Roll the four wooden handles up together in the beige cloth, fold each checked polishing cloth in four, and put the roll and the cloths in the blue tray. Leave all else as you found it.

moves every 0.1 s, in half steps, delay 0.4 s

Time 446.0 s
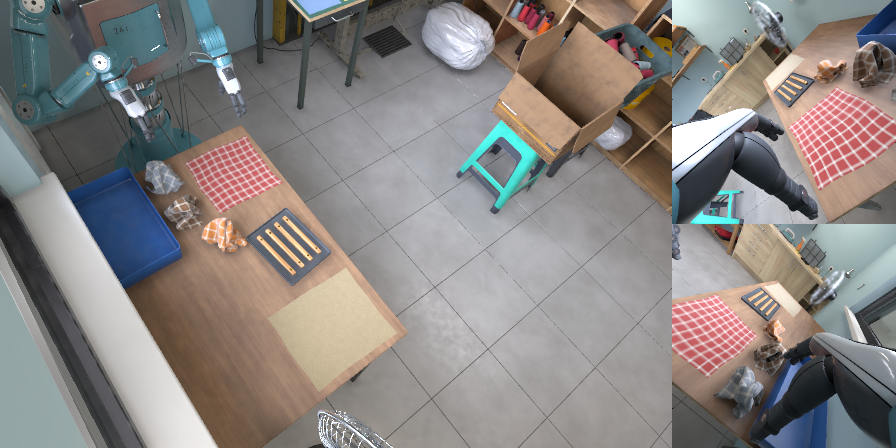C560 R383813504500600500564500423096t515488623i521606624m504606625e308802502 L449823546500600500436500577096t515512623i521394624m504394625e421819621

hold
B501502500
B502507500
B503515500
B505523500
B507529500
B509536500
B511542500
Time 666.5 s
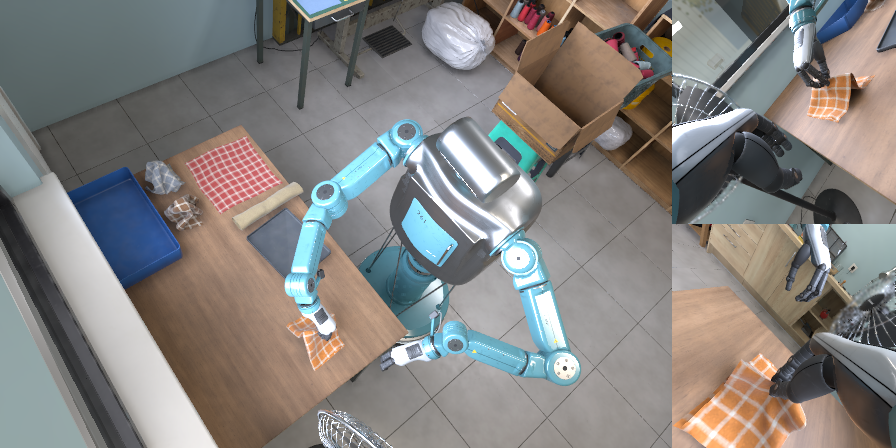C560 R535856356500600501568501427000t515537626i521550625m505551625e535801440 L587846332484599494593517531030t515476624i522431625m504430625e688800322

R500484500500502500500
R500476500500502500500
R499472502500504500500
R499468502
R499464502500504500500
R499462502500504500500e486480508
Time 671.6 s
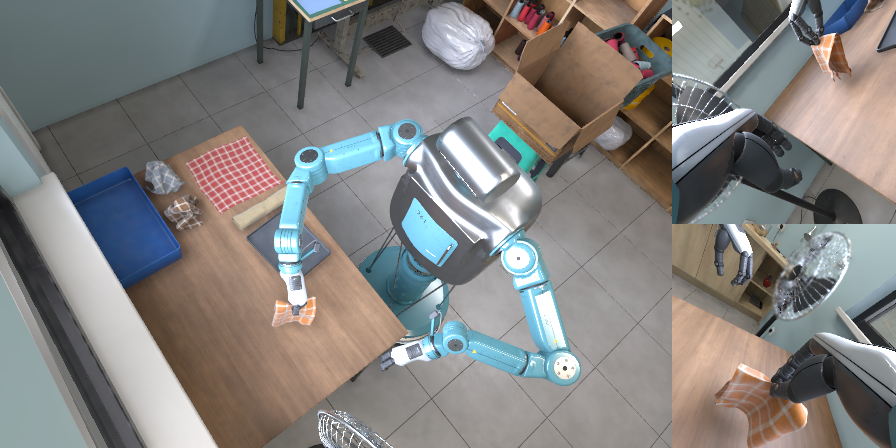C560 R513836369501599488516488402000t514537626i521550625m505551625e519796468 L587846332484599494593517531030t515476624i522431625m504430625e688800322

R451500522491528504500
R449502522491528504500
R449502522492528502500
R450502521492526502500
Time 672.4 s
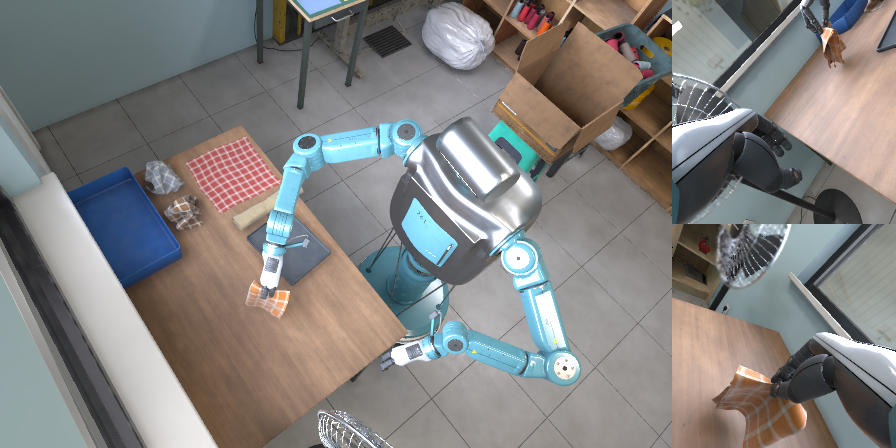C560 R491836378492597478476476406000t514537625i521549625m505551625e518798482 L587846332484599494593517531030t515476624i522431625m504430625e688800322

R454502517493526503500
R456504515493524503500
R456504515493522503500
R461504514493522503500
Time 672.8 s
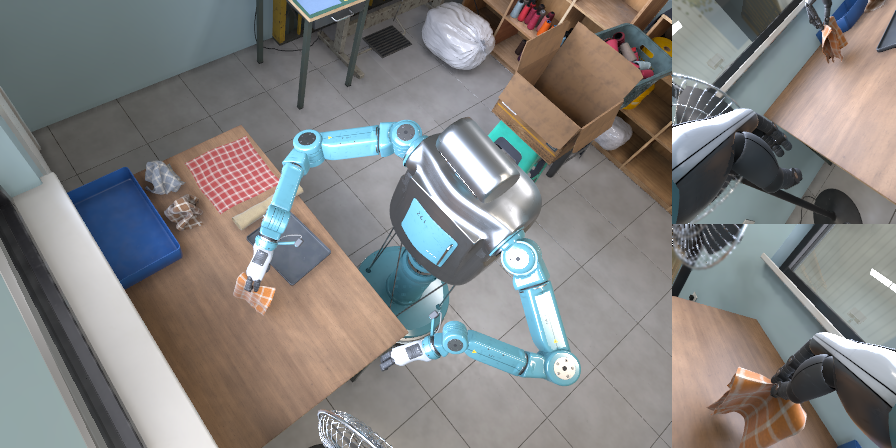C560 R480837382485595473460470414000t513537625i521549625m505551625e518799485 L587846332484599494593517531030t515476624i522431625m504430625e688800322

R462504512493520503500
R465506511492518505500
R466506509493516507500
R469506509493516507500
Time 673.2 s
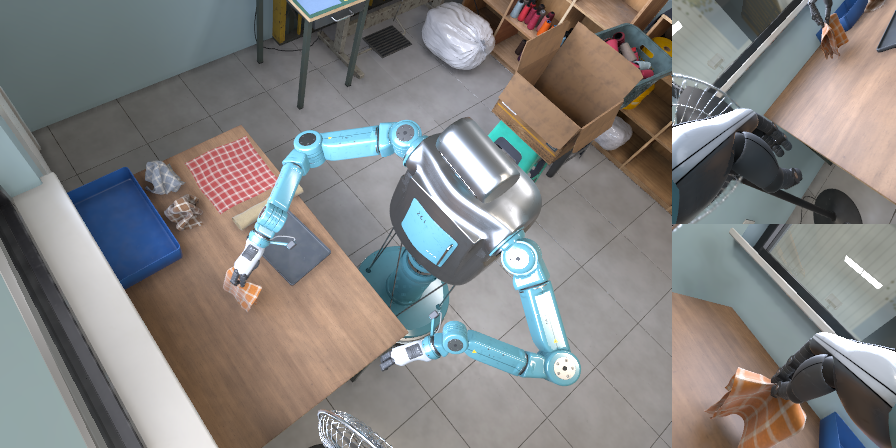C560 R471837385479594472446465424000t513537625i521549625m505551625e519802486 L587846332484599494593517531030t515476624i522431625m504430625e688800322

R469508509493514507500
R470510507493514507500
R472510506493514507500
R472508506494514506500
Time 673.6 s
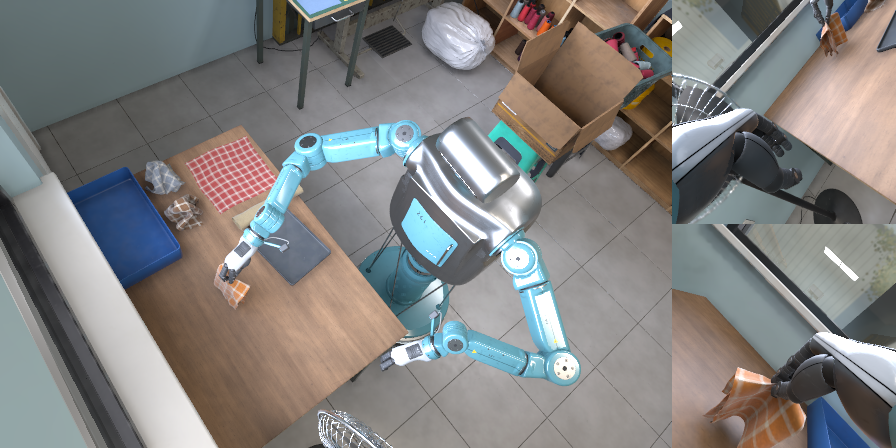C560 R463838387472591470438459433000t513538625i521549625m505551625e520805485 L587846332484599494593517531030t515476624i522431625m504430625e688800322

R474508508496512507500
R483504504
R496502500499502502500
R500500500
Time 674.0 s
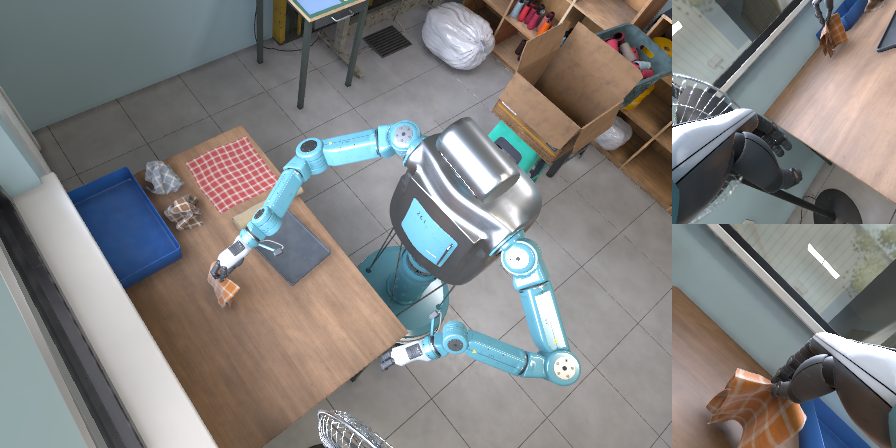C560 R456840389464588469433453442000t513538625i521549625m505551625e522809483 L587846332484599494593517531030t515476624i522431625m504430625e688800322

hold
hold
hold
hold
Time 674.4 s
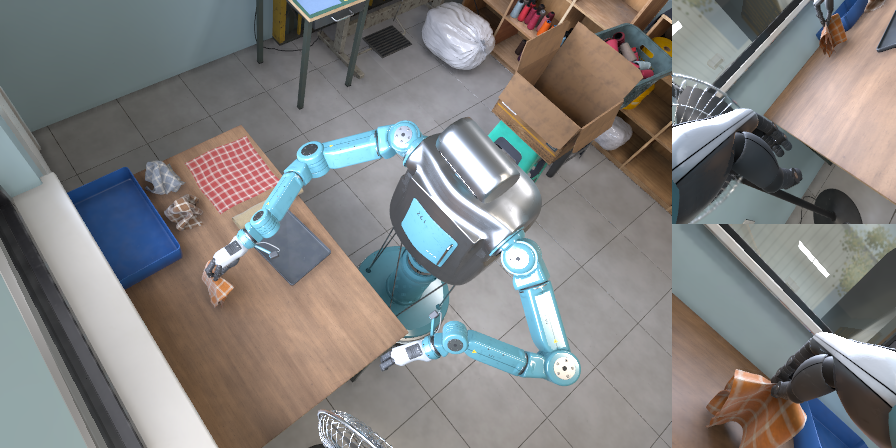C560 R453841390461587469432450446000t513538625i521549625m505551625e522810482 L587846332484599494593517531030t515476624i522431625m504430625e688800322

hold
hold
R503506502
R506510506499500502500
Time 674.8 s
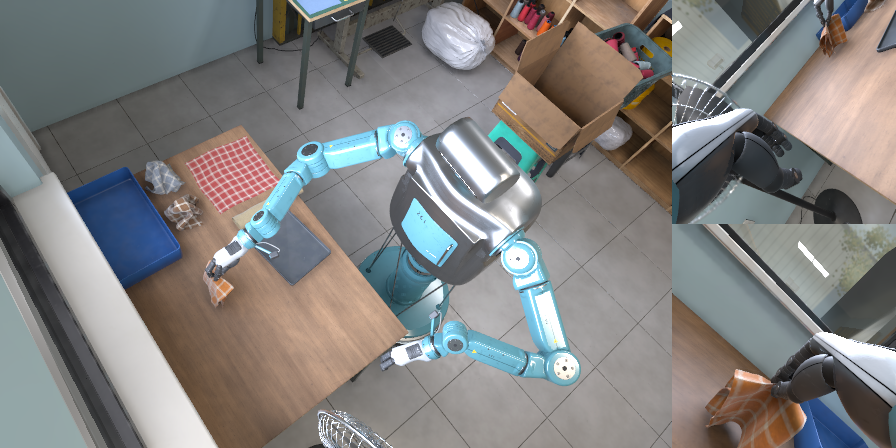C560 R453841390461587469432450446000t513538625i521549625m505551625e522810482 L587846332484599494593517531030t515476624i522431625m504430625e688800322

R507512507
R507514507497500501500
R510514506496500502500
R511516509
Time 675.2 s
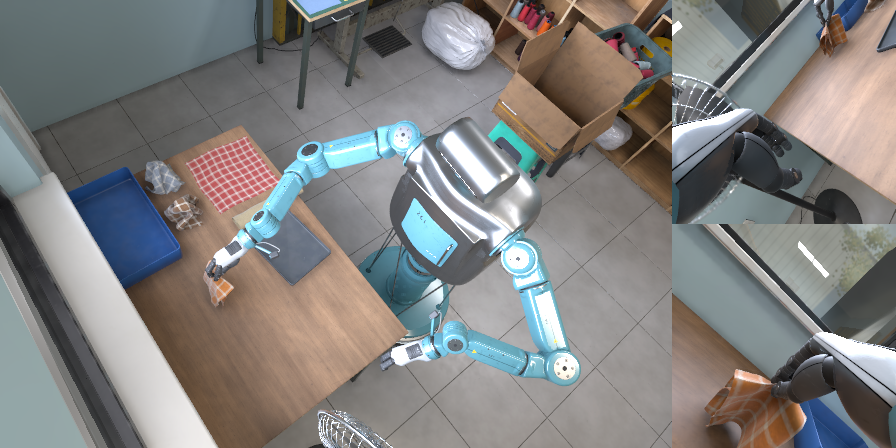C560 R454842390461587469432450446000t513538625i521549625m505551625e523811483 L587846332484599494593517531030t515476624i522431625m504430625e688800322

R511516509499500502500
R511514509499500502500
R514514511498500503500
R516516512
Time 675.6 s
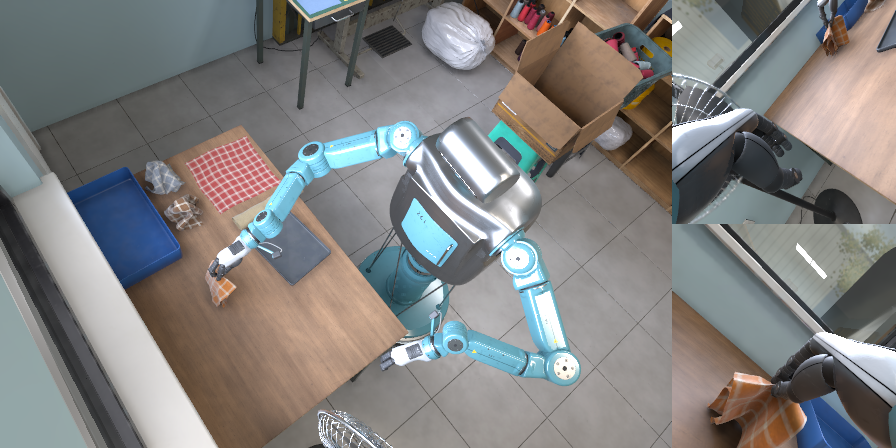C560 R456845392459585467433448447000t513538625i521549625m505551625e524814486 L587846332484599494593517531030t515476624i522431625m504430625e688800322

R515516514498500503500
R518516513e509510520
R519518514498500503500e510510522
R521516515e512514522
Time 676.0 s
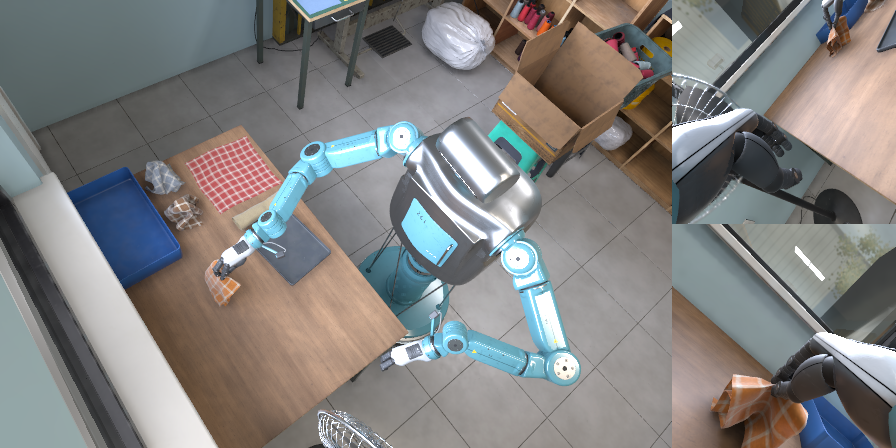C560 R458848394458584467434446447000t513538625i521549625m505551625e527818489 L587846332484599494593517531030t515476624i522431625m504430625e688800322

R520518517496500502500
R520518517
R521518515498500503500
R521518515498500503500
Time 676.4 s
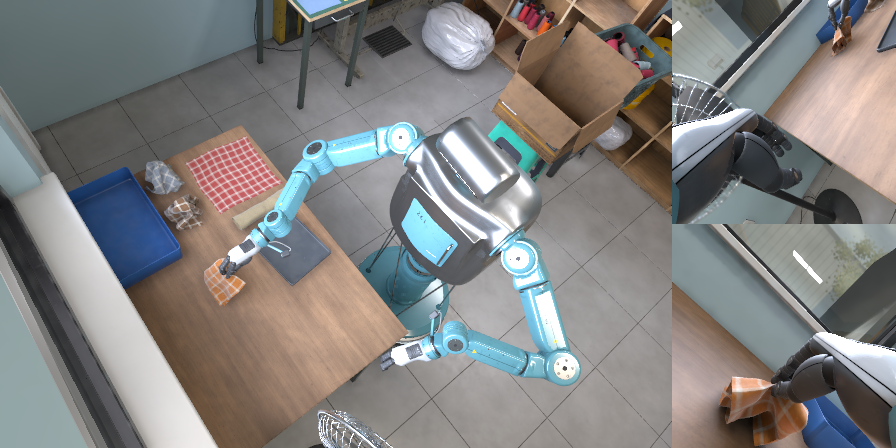C560 R462851397456583465435444448000t513538625i521549625m505551625e529820493 L587846332484599494593517531030t515476624i522431625m504430625e688800322

R520522517
R518520516499500502500
R518520516498500503500
R519520514
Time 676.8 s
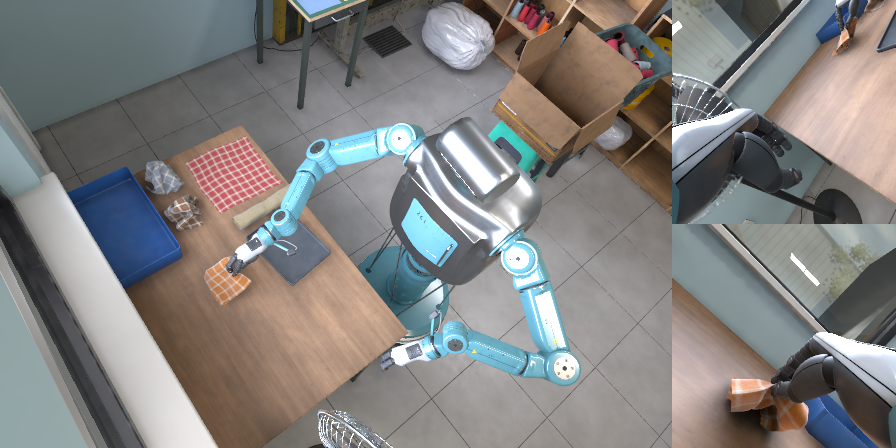C560 R467855400454581464437442449000t513538625i521549625m505551625e533824498 L587846332484599494593517531030t515476624i522431625m504430625e688800322

R518518513498500503500
R516516512
R518516513497500501500
R516514512
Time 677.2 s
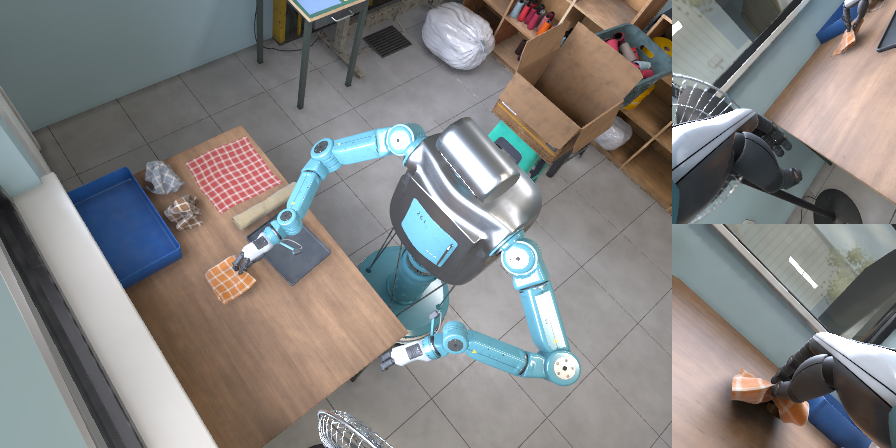C560 R471859404453580463438440450000t513538625i521549625m505551625e537828501 L587846332484599494593517531030t515476624i522431625m504430625e688800322

R516514512499500502500
R514514511
R514512511e510504511
R513512510e508502510
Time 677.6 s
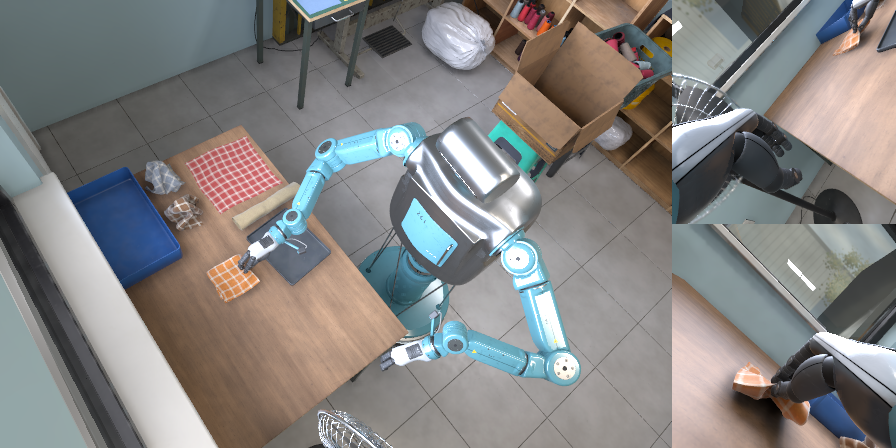C560 R474863407452579461438438451000t513538625i521549625m505551625e541831504 L587846332484599494593517531030t515476624i522431625m504430625e688800322

R513510510e511504509
R513510510499500502500e511506509
R511508509
R509508508
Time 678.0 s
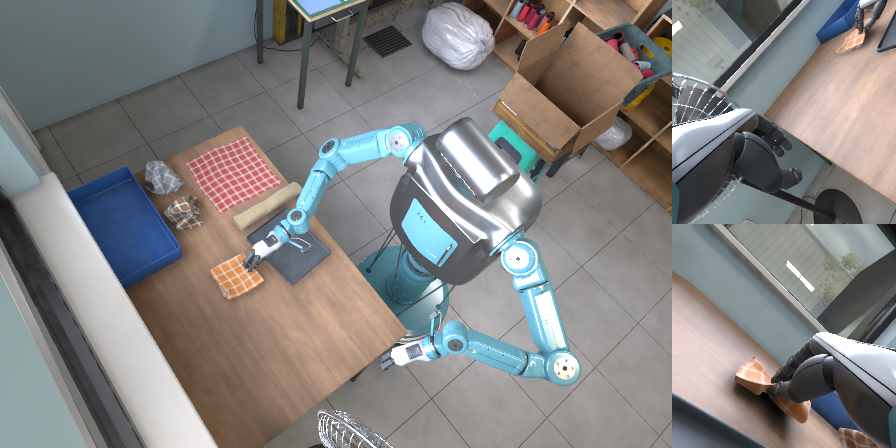C560 R477865409451578461439438451000t513538625i521549625m505551625e543832507 L587846332484599494593517531030t515476624i522431625m504430625e688800322

R505504503
R503502502
hold
hold
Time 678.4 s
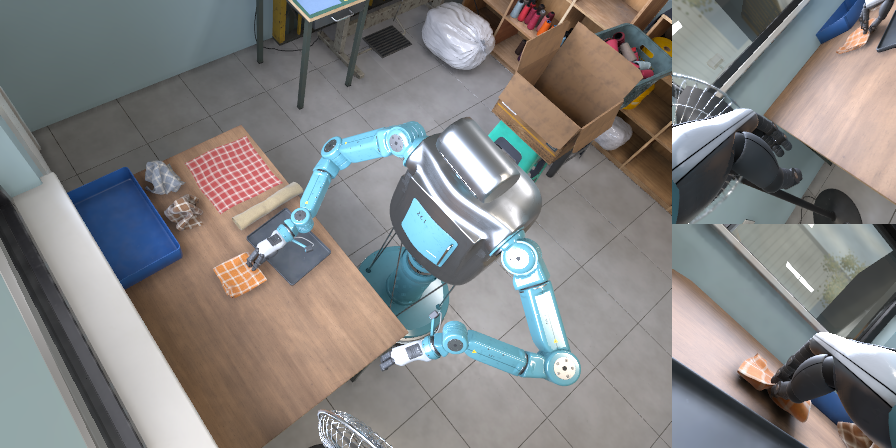C560 R480867411451578461439437451000t513538625i521549625m505551625e546833509 L587846332484599494593517531030t515476624i522431625m504430625e688800322

Rt505530487
R500498500t504522491i499490495m500497497
Rt503505497i500504500m500506499
Rt502493499i500514500m500513500
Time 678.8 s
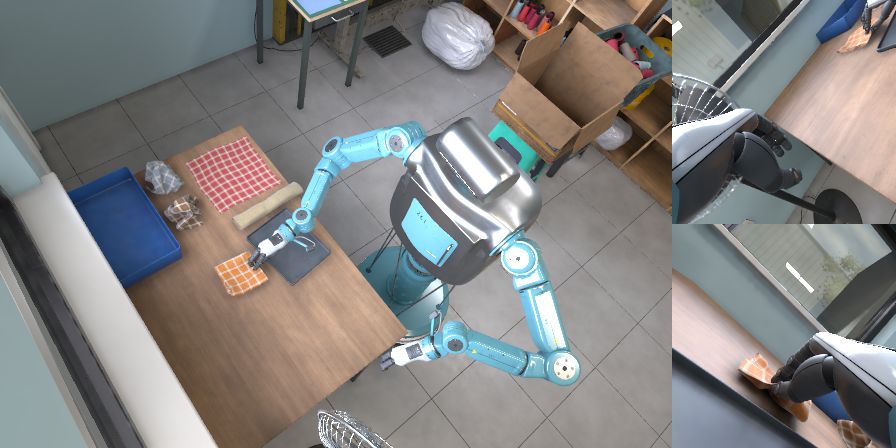C560 R480868411451578461439437451000t513538625i521549625m505551625e546833509 L587846332484599494593517531030t515476624i522431625m504430625e688800322

Rt502490500i499515500m500512501
Rt502488501i499514500
Rt500495500i500505500
Rt500499500
hold
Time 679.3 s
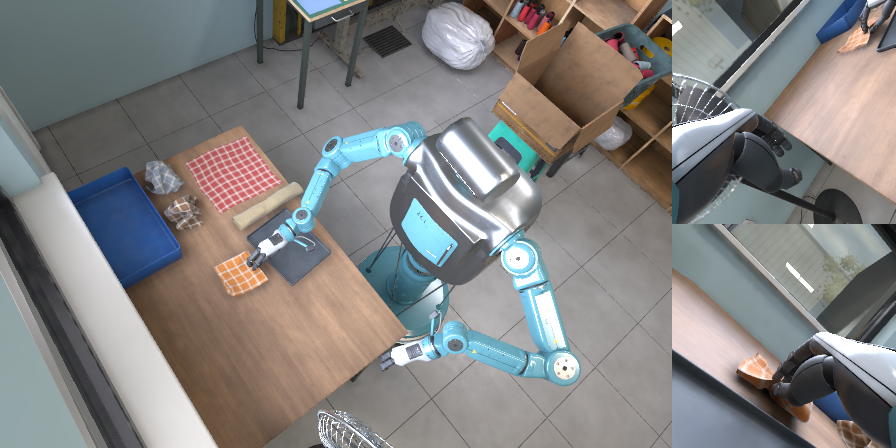C560 R480867411451578461439437451012t515534624i521560625m504562625e546833509 L587846332484599494593517531030t515476624i522431625m504430625e688800322

Ri500499500
hold
R501498503t500496500i500504500m500504500
R507492507501502498500t500494500i500506500m500506500
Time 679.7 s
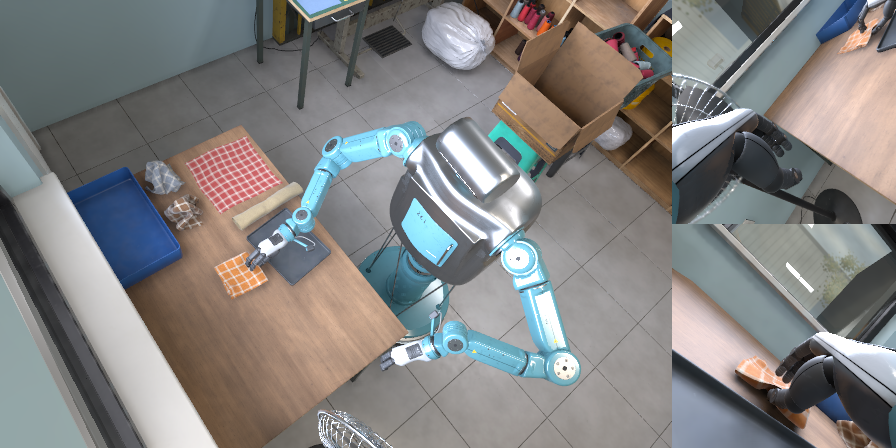C560 R480867411451578461439437451020t515529624i521565625m504565626e546833509 L587846332484599494593517531030t515476624i522431625m504430625e688800322

R514486511502502497500
R518482513502500497500
R518478513503500495500
R519474514505500491500
R521472515510500487500
R524470515515500483500
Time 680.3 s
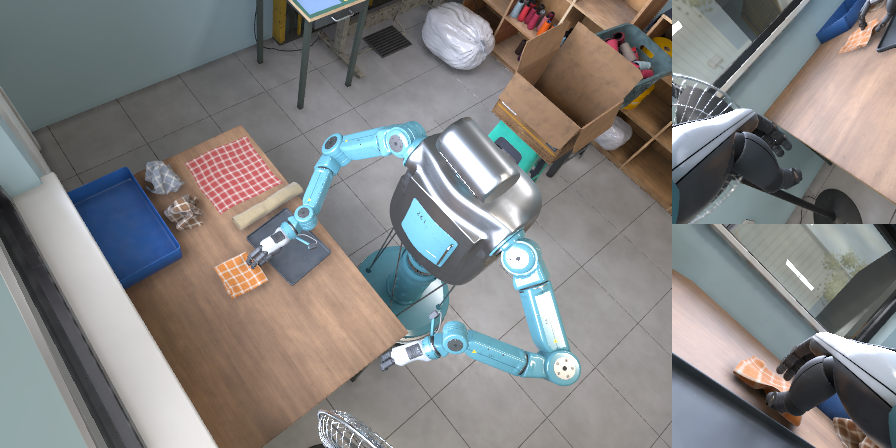C560 R483865414452579462438439451032t515524624i521570625m504570626e545831512 L587846332484599494593517531030t515476624i522431625m504430625e688800322

R524466515517500480500
R525466513516500477500
R525466513515500479500
R524468510515500479500
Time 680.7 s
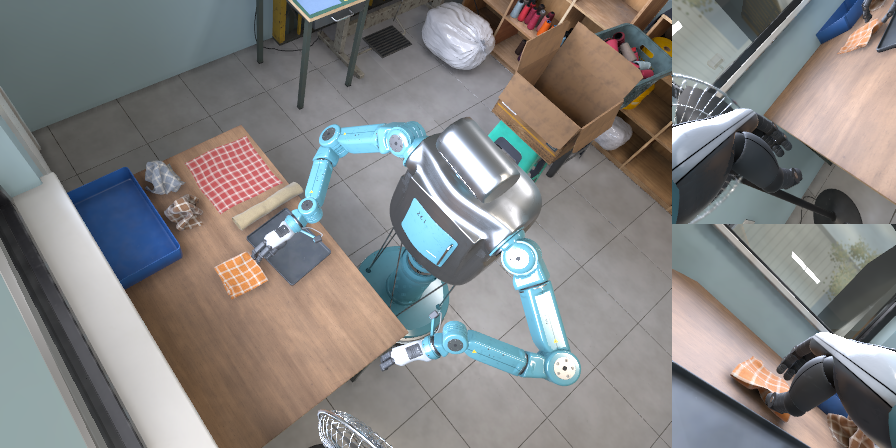C560 R488859417459585468433448448032t515523624i521571625m504571626e541824517 L587846332484599494593517531030t515476624i522431625m504430625e688800322

R524470508516500482500
R520472505515498483500
R518476504512498484500
R515478502510500487500
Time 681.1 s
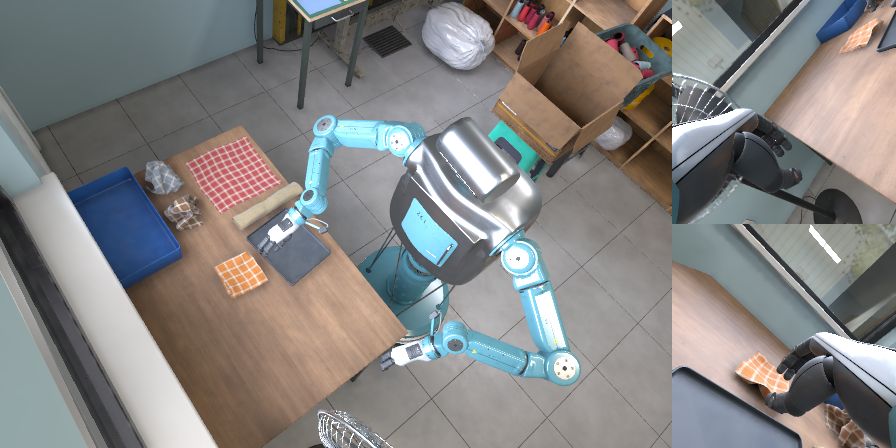C560 R494852420473594478426465443032t515523624i521571625m504571626e535816518 L587846332484599494593517531030t515476624i522431625m504430625e688800322

R511482502509502489500
R507490500
R503496499
hold
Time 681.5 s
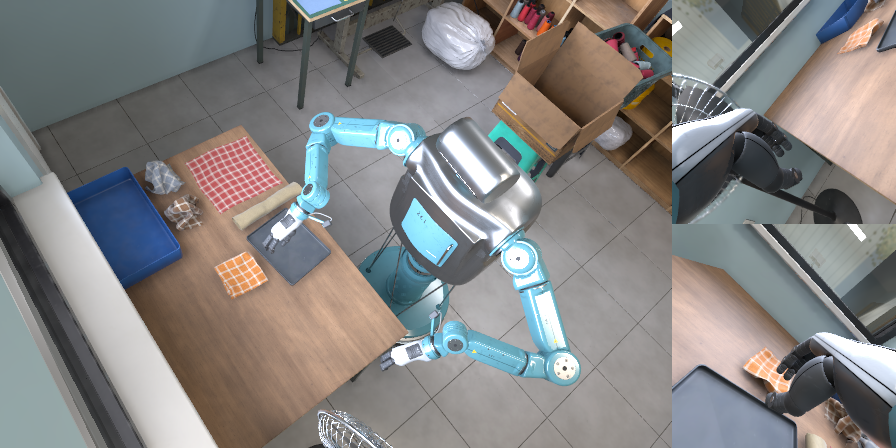C560 R498847422483598487423479439032t515523624i521571625m504571626e531812516 L587846332484599494593517531030t515476624i522431625m504430625e688800322

hold
B500499500
B500495500
B500489500
B500482500
B501475500
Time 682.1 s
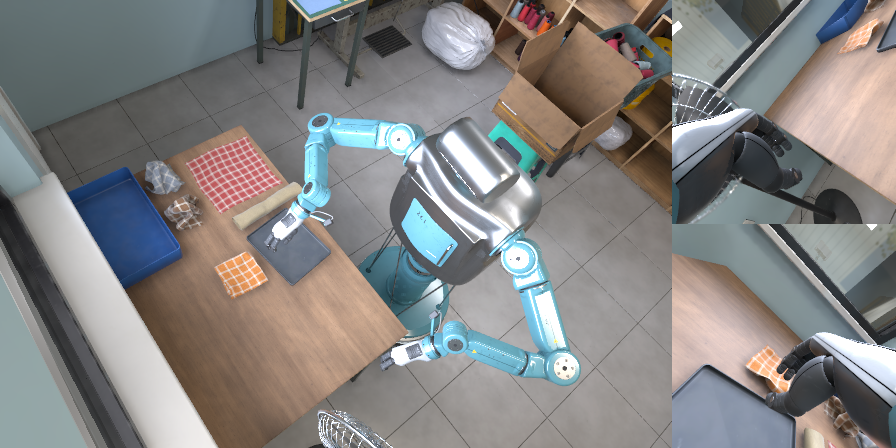C560 R499846422486598490422483439032t515523624i521571625m504571626e530812515 L587846332484599494593517531030t515476624i522431625m504430625e688800322

B501468500
B500462499
B500456499
B501451500
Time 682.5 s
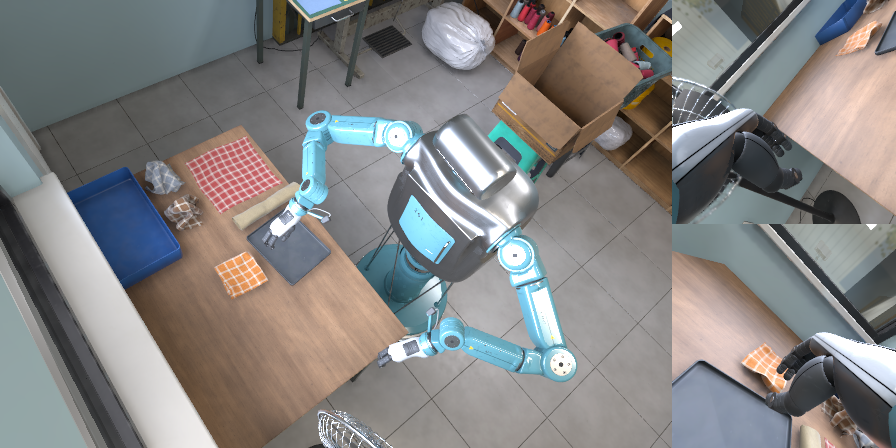C560 R496846426486598490422483439032t515523624i521571625m504571626e525812520 L583846336484599494593517531030t515476624i522431625m504430625e683800328

B501447500
B501442499
L499500502 B501438499
B501435499
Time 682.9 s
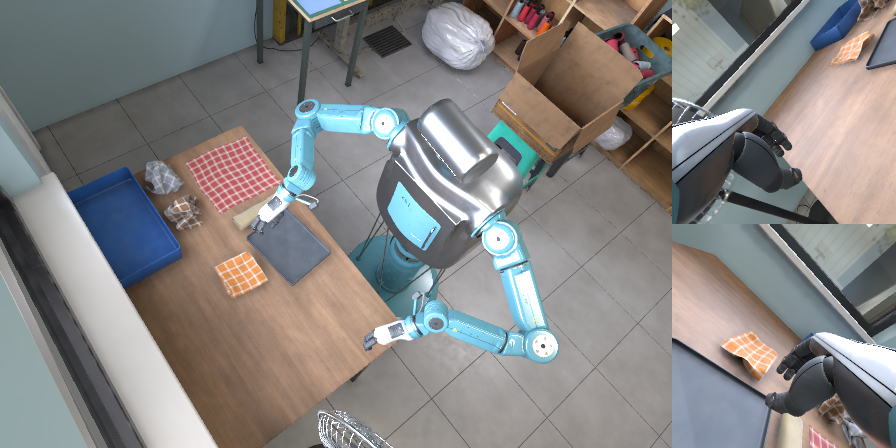C560 R485846440486598490422483440032t515523624i521571625m504571626e514812535 L572846350484599494594517531030t515476624i522431625m504430625e671800342

B501433500
B501431500
B501430499
B501429499
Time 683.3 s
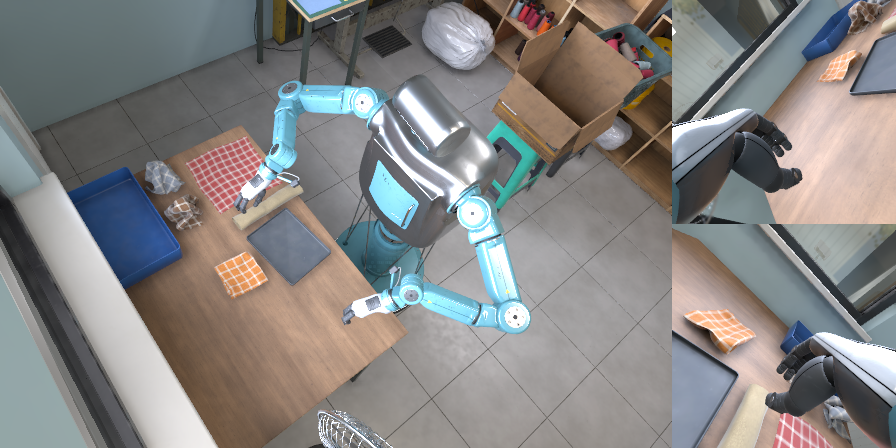C560 R468846461486598490422483440032t515523624i521571625m504571626e497812557 L555846371484599494594517531030t515476624i522431625m504430625e653800363

B501429499
B501431499
B501432500
B501434500
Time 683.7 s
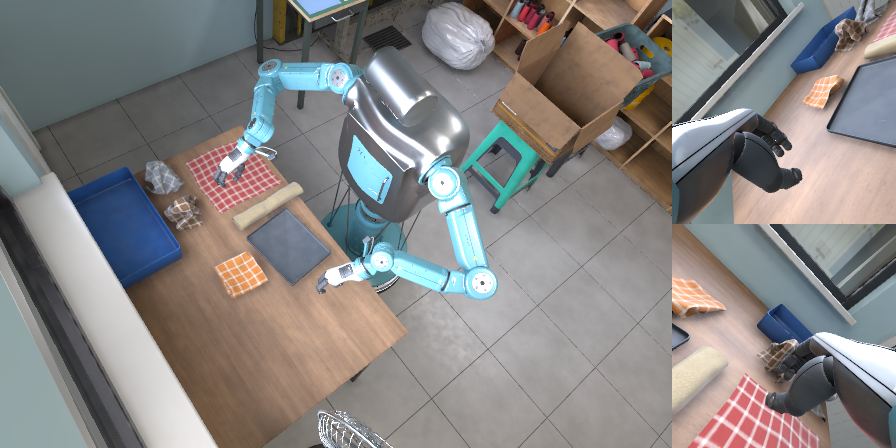C560 R448846485486598490422483440032t515523624i521571625m504571626e477812581 L535846395484599494594517531030t515476624i522431625m504430625e634800387

B501437499
B501441499
B501445500
B501450500
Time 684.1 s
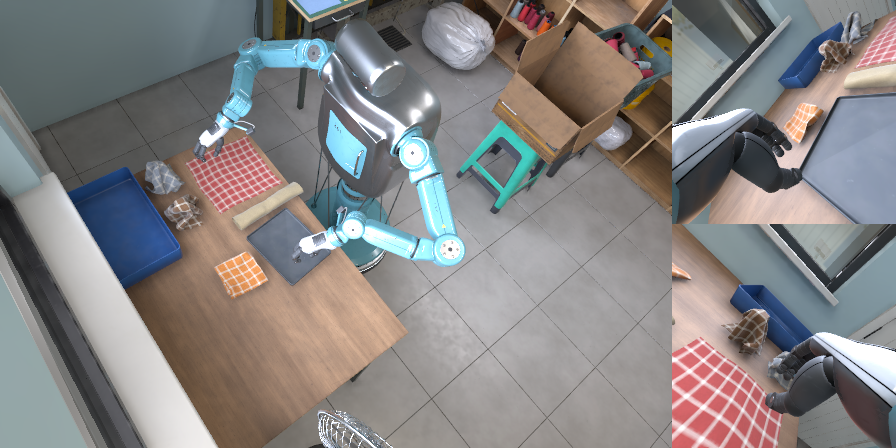C560 R429846509486598490422483440032t515523624i521571625m504571626e458812605 L516846419484599494594517531030t515476624i522431625m504430625e614800411

B501455499
B500461499
B500467500
B500473500
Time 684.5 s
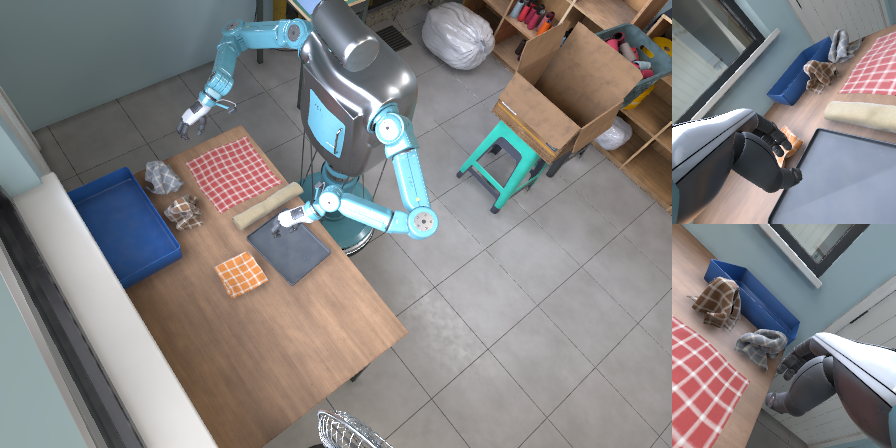C560 R412846530486598490422483440032t515523624i521571625m504571626e442812624 L499846439484599494594517530030t515476624i522431625m504430625e598800430

B501479500
B501486500
B500493500
hold
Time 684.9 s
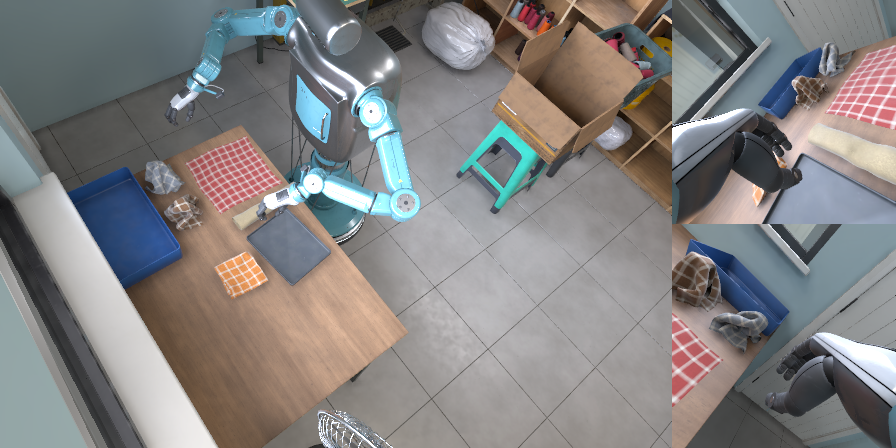C560 R402846543486598490422483440032t515523624i521571625m504571626e433812637 L489846452484599494594517530030t515476624i522431625m504430625e589800442

hold
hold
hold
hold
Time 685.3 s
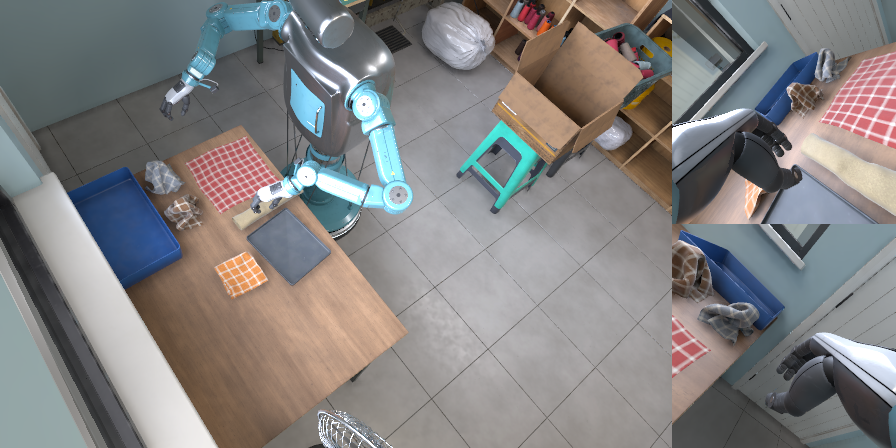C560 R398846547486598490422483440032t515523624i521571625m504571626e431812640 L485846456484599494594517530030t515476624i522431625m504430625e586800445

hold
R512502496501500498500t500498500i500502500m500502500 L492502509501498498500t500503500i500497500m500497500
R525504489 L485504521501494498500
R530504485502500497500 L482504526502492497500
R532506486 L481506528502492497500
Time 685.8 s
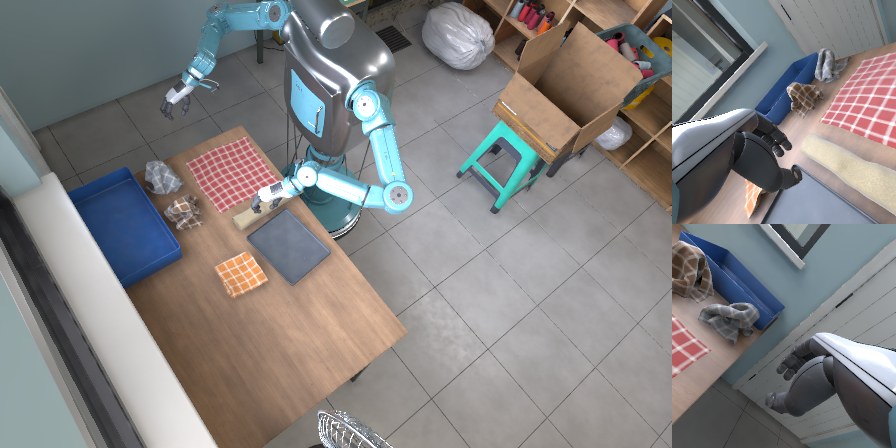C560 R399846547486598490422483440032t515523624i521571625m504571626e431812639 L485846456484599494594517530030t515476624i522431625m504430625e586800445

R535508484502500497500 L480506530502490497500
R539510482503500495500 L479510531500490496500
R541510478503500495500 L477512535501490494500
R544512478505500496500 L474514536503488495500
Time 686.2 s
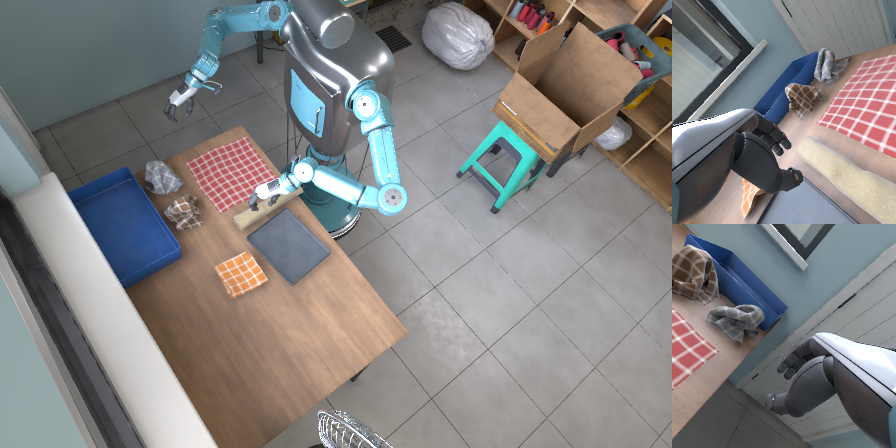C560 R404846545488599491421485440036t515522624i521572625m504573626e431814636 L482846460486599495593515534035t515478624i522428625m504428625e580806445

R547514477505502496500 L473514537503488495500
R548518475503502495500 L474516538503488495500
R546520474504500493500 L474520538503488495500
R545522476504500493500 L476520537501490494500
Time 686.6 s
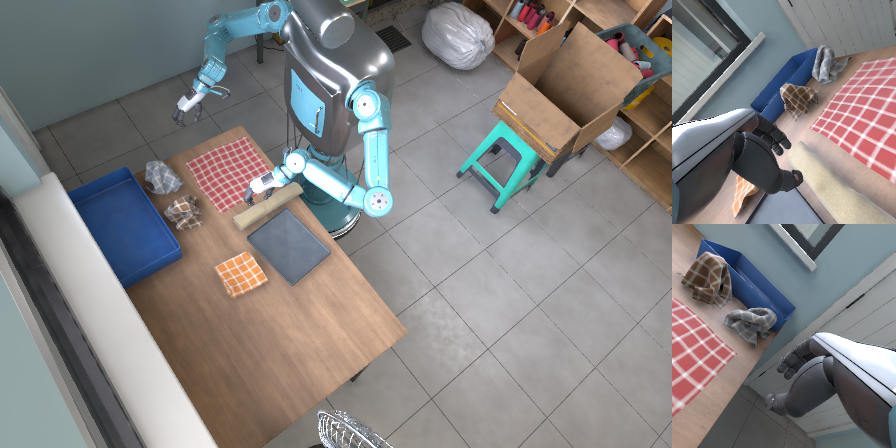C560 R412849541491599493421489440036t515522624i521572625m504573626e431819630 L478849467490599495590511542036t515478624i522428625m504427625e569813447

R541522475503502495500 L479522534501492494500
R541524475e509518466 L480524533502492497500e463518519
R537524478502500497500 L482526529502492497500
R533524480504500498500 L483522525502494497500
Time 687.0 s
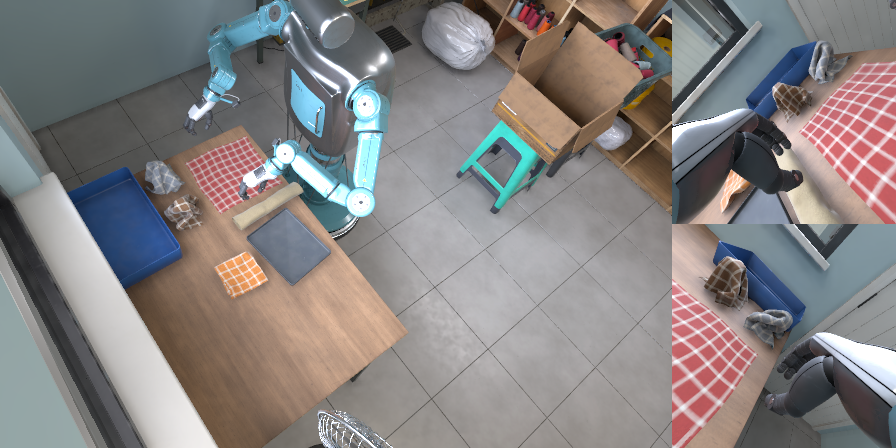C560 R423853536495600496420494440036t515522624i521572625m504573626e433825622 L472853476494600497586506550036t515478624i522428625m504427625e557820452

R529524483502502497500 L487524522502494497500
R526522483502502497500 L489522519501496498500
R524520484 L489520519503496499500
R518518485501500498500 L491518515501496498500
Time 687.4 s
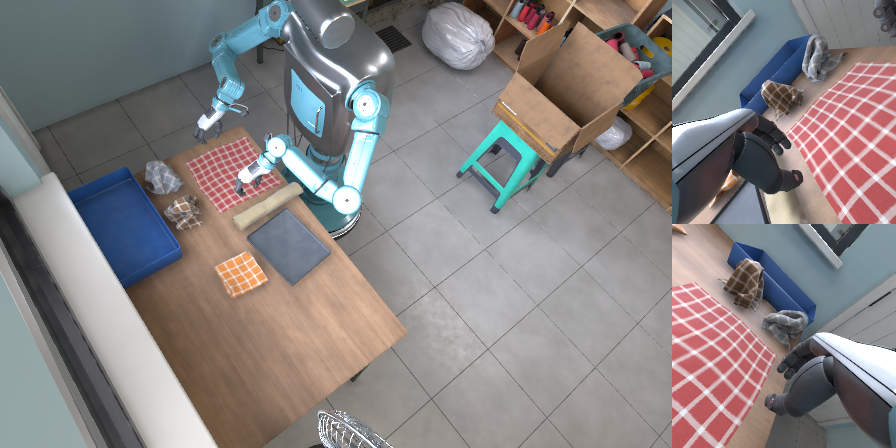C560 R431858531498600498419497441036t515522624i521572625m504573626e436829615 L468858482498600498583503555036t515478624i522428625m504427625e549824457

R511510493 L495512509501498498500
R504504498 L498504503
hold
hold
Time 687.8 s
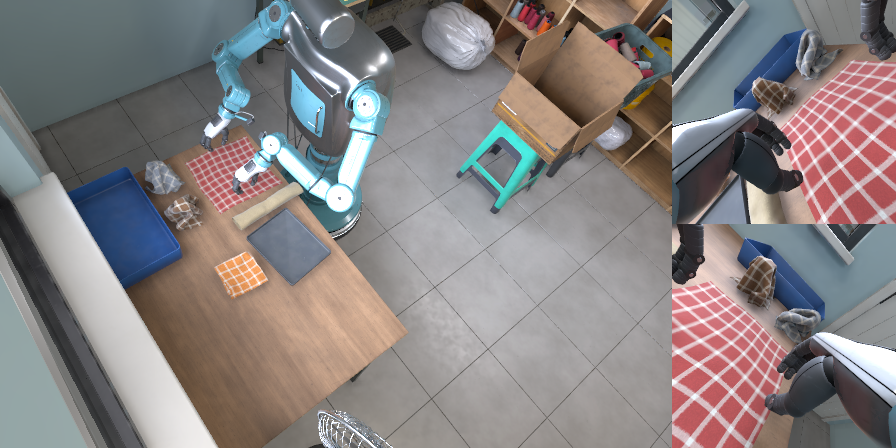C560 R437862527499600500419499442036t515522624i521572625m504573626e439832610 L466862487499600500581501558036t515478624i522428625m504427625e546827460

R500508500 L502508501
R500516500 L502516501
R501522503501500498500 L502522501
R501524503 L500524500
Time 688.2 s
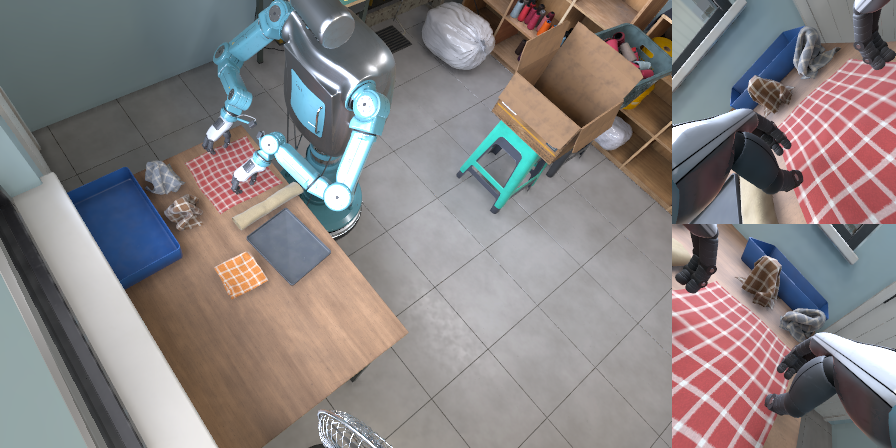C560 R437863526500600500419500442036t515522624i521572625m504573626e439833610 L465863487500600500581500558036t515478624i522428625m504427625e545828461

R502524501 L500524500
R500520500 L502520501
R500510500 L502512501
L500504500
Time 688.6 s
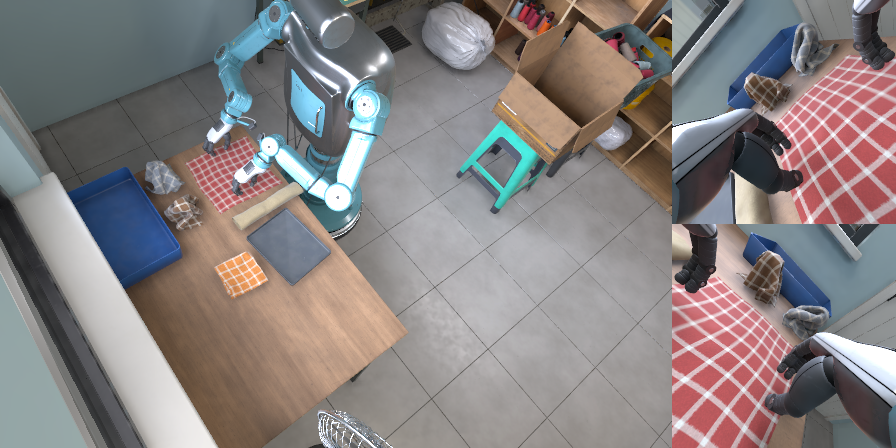C560 R438868527501600500419501442036t515522624i521572625m504573626e440834611 L465867487500600500581500558036t515478624i522428625m504427625e547829462

hold
hold
R500504500 L500502500
R500508500502502501500 L500506500
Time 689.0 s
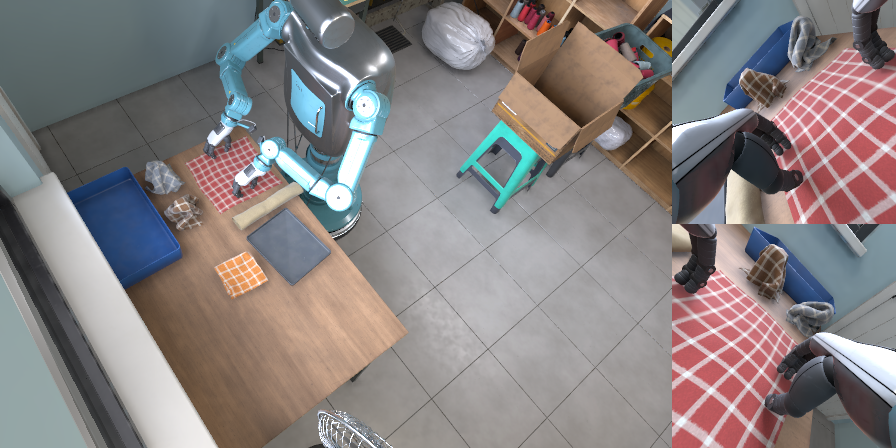C560 R438870527501600500419501442036t515522624i521572625m504573626e441834612 L466870488500600500581500558036t515478624i522428625m504427625e547830462

R500510500 L500510500501502498500
R500512500 L497512501
R501512503 L500510500
L500510500i500498500
R501510503 Li500498501
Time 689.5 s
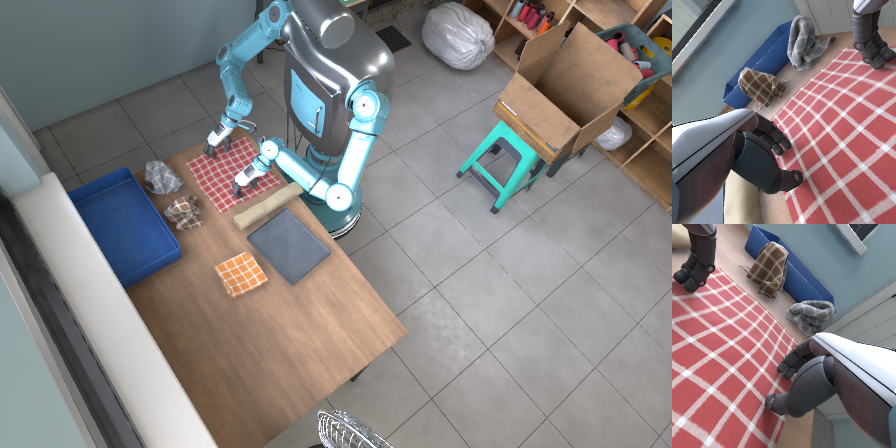C560 R437871527500600501418500442036t515522624i521572625m504572625e441835612 L465871488500600500582500558036t515478624i522428625m504427625e548830462

R502508501 L502508501m501499501
hold
Li500497500
hold
Rt501499500
Ri500499501 Li500497501m500499501
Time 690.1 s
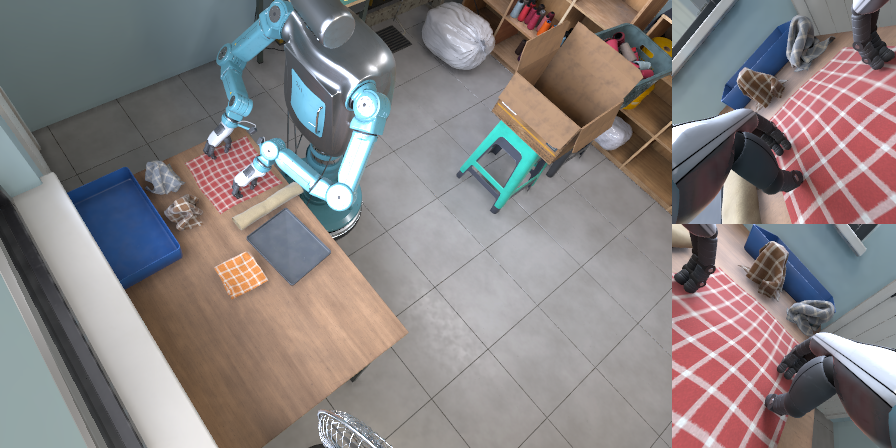C560 R438871527500600500418500442036t515522624i521573625m504573625e442835612 L465871488500600500582500558035t515479624i521429625m505428625e548830462

Rt500505500i500496500m500495500 Lt500496501i500503501m500504501
R501506503i500495500 L502506501t500496500i500504500
R501506503502498497500i500494500m500495500 L502506501502498497500t500495500i500505500m500505500
Rt500504500i500495500m500495500 L503508502t500494500i500506500m500505500
Rt500504500i500495500m500495500 Li500505500m500505500
R501508503t500504500i500494500m500495500 Lt500495500i500506500m500505500
Rt500504500i500494500m500495500 Lt500495500i500506500m500505500
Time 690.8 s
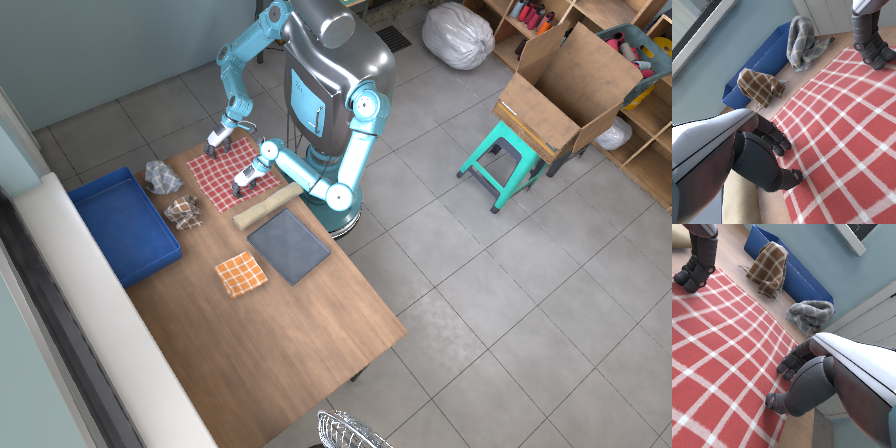C560 R438871527500600500418500442029t515525624i521569625m504568625e441835612 L465871488500600500582500558030t515476625i521431625m505431625e547830463

Rt500504500i500494500m500495500 Lt500495500i500506500m500505500
R502508501501500498500t500505500i500493500m500495500 Lt500494500i500507500m500505500
Rt500505500i500493500m500495500 L503508499t500493499i500501499m500505500
Rt500505500i500493500m500495500 Lt500493499m500505500
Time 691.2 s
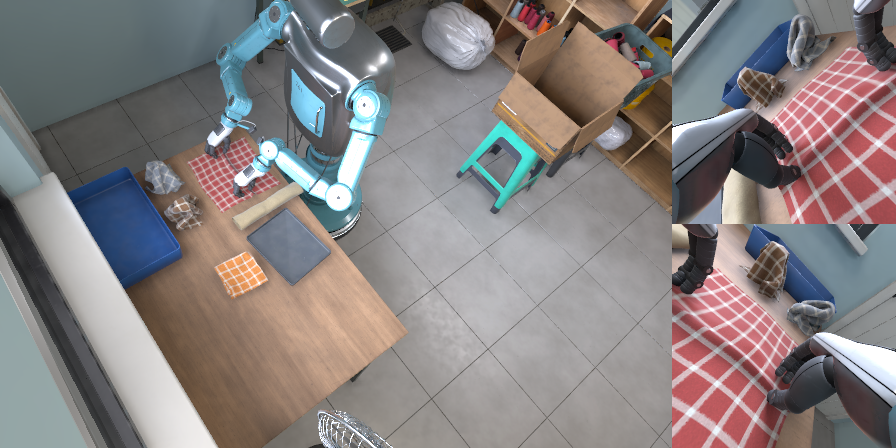C560 R437871527500600500419501442020t515529624i521564626m504563625e441835612 L465871488500600501581500558019t515470625i521436626m505437625e547830463

Rt500505500i500493499m500495500 Lt500494500m500505500
Rt500505500i500492499m500495500 Lm500505500
Rt500505500i500493499m500494500 Lt500495500m500505500
Rt500506500m500494500 Lt500493499i500499500m500506499
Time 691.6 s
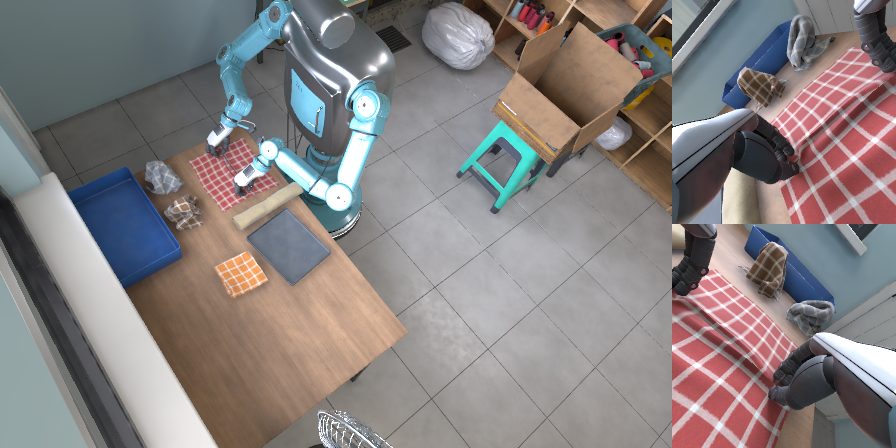C560 R437871527501600500419500442007t515534625i521557626m504557625e441835612 L465871488500600501581499558007t515464625i521441625m505443625e547830463

Rt500504499i500498499m500498499 Lm500506499
R502508501t501515495i499492497m500495497 L502506501t500493498i500502500m500502499
Rt502524490i498487494m501492496 Lt501483494i499509498m500505497
R499506502t503530487i497484492m501490495 Lt502474488i499515495m500508495
